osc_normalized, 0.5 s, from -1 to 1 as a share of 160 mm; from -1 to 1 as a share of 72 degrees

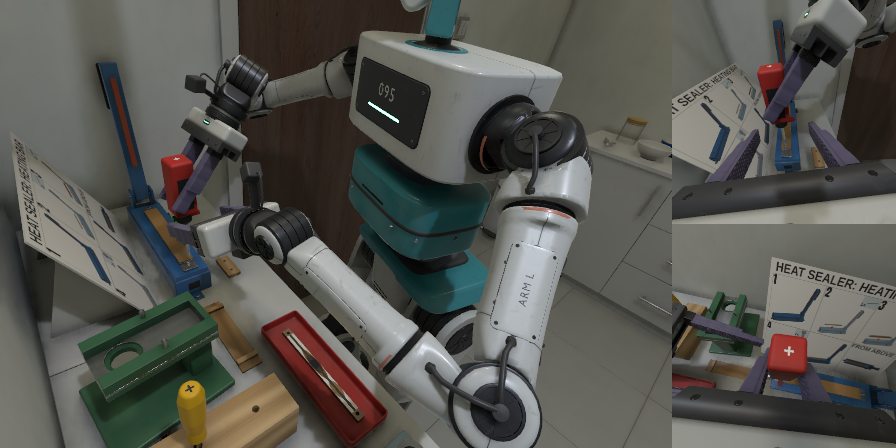R 484 -119 228, 58 21 -79, 34 -94 0, 42. L 446 -72 207, 31 -86 -41, -94 -34 0, 90. Base. Camera 499 519 599, -41 -73 -55, -90 42 12

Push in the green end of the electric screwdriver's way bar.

[0.014, 0.005, -0.128, -0.002, -0.003, 0.005, 0.50, -0.188, 0.687, 0.062, 0.035, 0.013, -0.002, -0.40, 0.000, 0.000, 0.000]
